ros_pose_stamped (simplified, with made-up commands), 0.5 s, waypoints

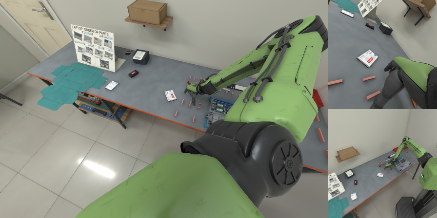R 406 -423 67, -6 1 -100, 99 -14 -6, 72, tips 15 -13 123, 15 105 124, 6 44 74, -10 40 66. Base. Camera 114 -35 677, 43 -27 -86, -53 -85 0
pose: {position: {x: 0.4064, y: -0.4232, z: 0.0667}, orientation: {x: -0.756, y: -0.654, z: 0.017, w: 0.022}}
gripper: {position: 0.0720}
thumb: {thumb_x: 0.0148, thumb_y: -0.0125, thumb_z: 0.1227}
index: {index_x: 0.0148, index_y: 0.1053, index_z: 0.1238}
middle: {middle_x: 0.0062, middle_y: 0.0438, middle_z: 0.0745}
ring: {ring_x: -0.0100, ring_y: 0.0402, ring_z: 0.0659}
base: {forward: 0.0000, left: 0.0000, turn_left: 0.000}

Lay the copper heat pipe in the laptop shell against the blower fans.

pose: {position: {x: 0.4015, y: -0.4245, z: 0.0679}, orientation: {x: -0.756, y: -0.654, z: 0.014, w: 0.020}}
gripper: {position: 0.0719}
thumb: {thumb_x: 0.0147, thumb_y: -0.0127, thumb_z: 0.1233}
index: {index_x: 0.0149, index_y: 0.1047, index_z: 0.1243}
middle: {middle_x: 0.0061, middle_y: 0.0436, middle_z: 0.0746}
ring: {ring_x: -0.0100, ring_y: 0.0402, ring_z: 0.0666}
base: {forward: -0.0017, left: 0.0000, turn_left: -0.003}
